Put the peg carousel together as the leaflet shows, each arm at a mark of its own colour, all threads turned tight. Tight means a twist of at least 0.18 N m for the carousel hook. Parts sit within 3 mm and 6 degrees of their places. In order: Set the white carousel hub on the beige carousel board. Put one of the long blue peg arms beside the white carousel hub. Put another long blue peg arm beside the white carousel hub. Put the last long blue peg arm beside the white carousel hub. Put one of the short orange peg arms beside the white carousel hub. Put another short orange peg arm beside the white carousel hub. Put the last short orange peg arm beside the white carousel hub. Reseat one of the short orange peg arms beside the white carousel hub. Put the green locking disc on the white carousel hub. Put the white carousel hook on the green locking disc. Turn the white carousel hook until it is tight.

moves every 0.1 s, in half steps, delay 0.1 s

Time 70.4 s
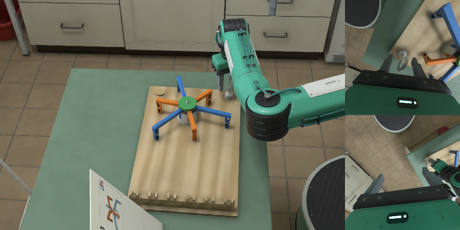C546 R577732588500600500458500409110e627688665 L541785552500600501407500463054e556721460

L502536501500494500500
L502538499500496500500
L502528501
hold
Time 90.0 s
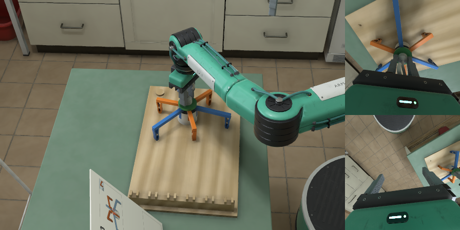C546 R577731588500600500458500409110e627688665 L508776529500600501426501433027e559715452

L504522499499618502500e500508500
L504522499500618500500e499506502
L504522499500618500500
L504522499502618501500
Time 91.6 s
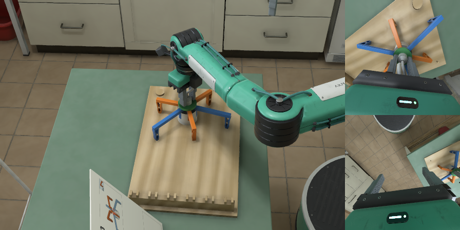C546 R577732588500600500458500409110e627688665 L508776528499600501571500571037e560715451

L504506499
L504502499498492499500
L502488501499452498500
L504476501501410498500
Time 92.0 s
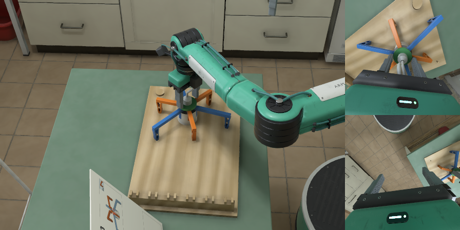C546 R577732588500600500458500409110e627688665 L508776528499600500570500572054e560715451

L503478503500392500500e497494503
L504488501499388502500e498494508
L503496503499388502500e499496504
L503500503500390500500
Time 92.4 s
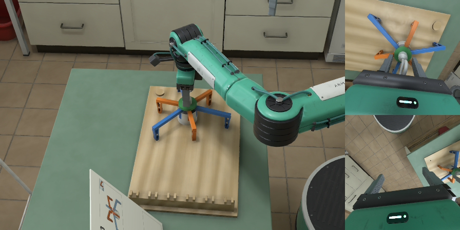C546 R577732588500600500458500409110e627688665 L508773528499600501490499599054e560714451

L501498502500388500500
L502498501500388500500e498500506
L502498501500390500500
L502498501500390500500
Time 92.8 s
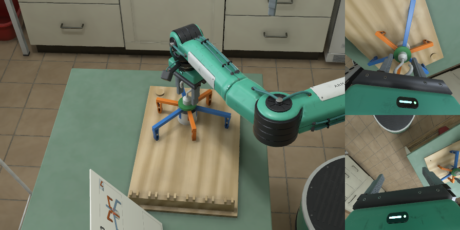C546 R577732588500600500458500409110e627688665 L508773529500600501418499557054e560714451

Re498506499 L501498502500388500500e498498506
L502498501500388500500
L502496501500388500500
L502498501500390500500e499502504
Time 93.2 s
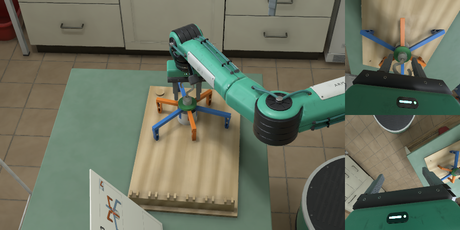C546 R577732588500600500458500409110e627688665 L508773529500600501403500476054e560714451

L502502501500388500500
L502506501500388500500e498500508
L502508501500388500500
L502506501499390502500
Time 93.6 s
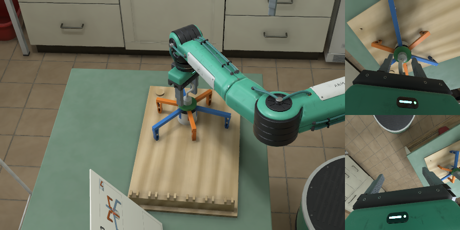C546 R577732588500600500458500409110e627688665 L507774529500600501456501410054e560714451

L502506499500390500500e496504505
L504506499500396500500
L504502501500436500500
L504500501500478500500
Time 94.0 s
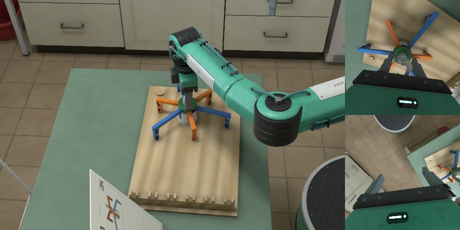C546 R577732588500600500458500409110e627688665 L507775528500600500526501403054e560714451

L502498501
hold
L502498501500500500460
L502498501500500500460
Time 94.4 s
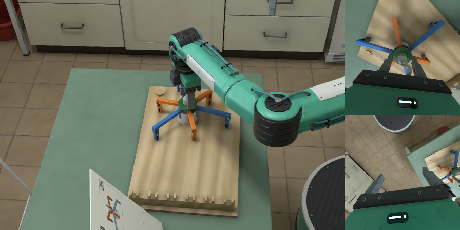C546 R577732588500600500458500409110e627688665 L507776528500600500535500406046e560715451

L504496501499500502460
L504496501499500502473
L502498501
L502510501
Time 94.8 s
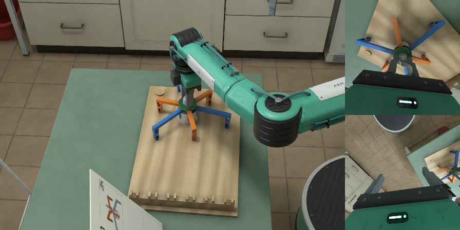C546 R577732588500600500458500409110e627688665 L507776528499600500535501406027e560715451

L502520501500508500500
L504522501500548500500e496506507
L504522501500590500500e499508504
L504522501499610498500e499510504
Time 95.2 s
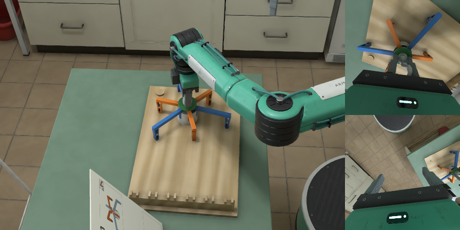C546 R577732588500600500458500409110e627688665 L507776529498600501500501400027e560715451

L504522501499614498500e495508509
L504522501498612499500e499508504
L504522501498614499500e499510504
L504522499498614499500e496508507
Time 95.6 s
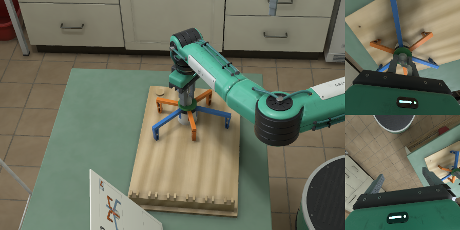C546 R577732588500600500458500409110e627688665 L507776529499600501432500426027e560714451

L504522499498614499500e499508504
L504522499498614499500e499512504
L504522499498614499500e496510507
L504522499498612499500e498510506
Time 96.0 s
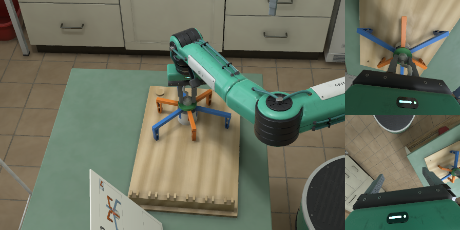C546 R577732588500600500458500409110e627688665 L508776529500600502401500515027e560715451

L504522499498612501500e499508502
L502522499499612502500e500504500
L502522499498612501500
L502522499498614501500
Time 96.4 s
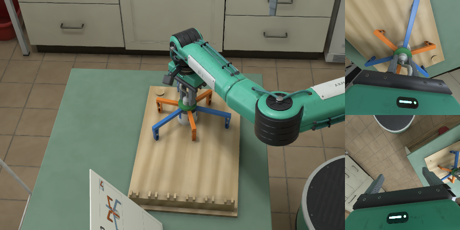C546 R577732588500600500458500409110e627688665 L508776529500600501446499584027e560715452

L502522499499614502500
L502522499499612502500e500506500
L502522499499612502500e500502500
L501522498500614500500e499506502
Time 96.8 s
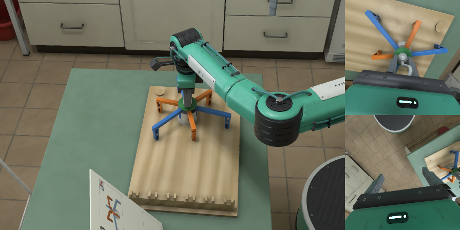C546 R577732588500600500458500409110e627688665 L508776528500600500528500596027e560714451

L501520498500606500500e499510502
L502514499499566502500
L502506501499522502527
hold
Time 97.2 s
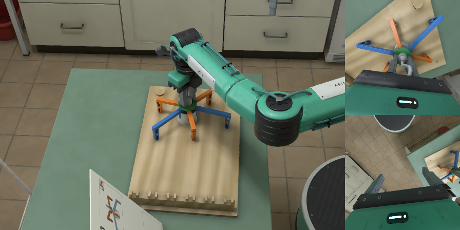C546 R577732588500600500458500409110e627688665 L508776528500600500571500570028e560715451

hold
L504504499
L504502499500492500500
L504488501500452500500
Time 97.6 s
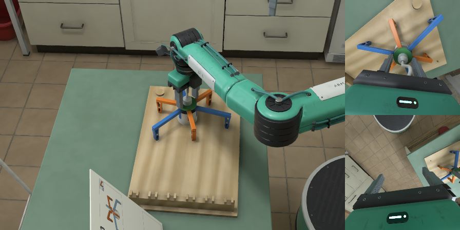C546 R577732588500600500458500409110e627688665 L508776528499600500571500571054e560715451

L504476501500410500500e498492506
L503478503502392501500e499490504
L506490502500390500500e499494504
L504496501500390500500e495500509
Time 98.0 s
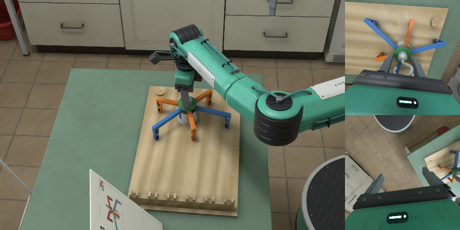C546 R577732588500600500458500409110e627688665 L508773528500600501501499600054e560713451

L501496502500388500500
L501498502500388500500
L501498502500388500500e495502509
L501498502499388502500
